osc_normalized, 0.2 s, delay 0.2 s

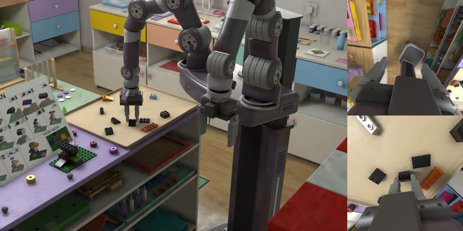R 214 -423 797, -1 1 -100, -83 56 1, 30. L 301 280 1075, 0 0 -100, 30 -95 0, 94. Base. Camera 1082 1265 1777, -48 -75 -45, -85 53 1

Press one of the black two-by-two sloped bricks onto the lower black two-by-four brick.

[-0.001, -0.002, 0.035, 0.000, 0.000, 0.000, 0.72, 0.000, 0.000, 0.000, 0.000, 0.000, 0.000, -1.00, 0.000, 0.000, 0.000]
